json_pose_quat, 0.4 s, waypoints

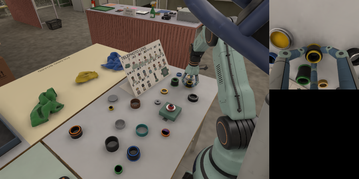R 301 -442 26, 0 0 -100, -20 98 0, 40, tips 0 -29 146, 24 13 145, -24 14 145. Base. Camera 38 500 701, 49 -62 -62, -80 -60 -4
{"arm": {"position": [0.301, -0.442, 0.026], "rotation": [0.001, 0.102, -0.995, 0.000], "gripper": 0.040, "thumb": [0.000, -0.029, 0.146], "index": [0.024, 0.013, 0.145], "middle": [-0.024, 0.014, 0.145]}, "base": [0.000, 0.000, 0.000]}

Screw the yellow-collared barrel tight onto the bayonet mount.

{"arm": {"position": [0.299, -0.372, 0.064], "rotation": [0.000, 0.182, -0.983, 0.001], "gripper": 0.025, "thumb": [0.000, -0.013, 0.139], "index": [0.003, 0.002, 0.135], "middle": [-0.004, 0.002, 0.135]}, "base": [0.000, 0.000, 0.001]}
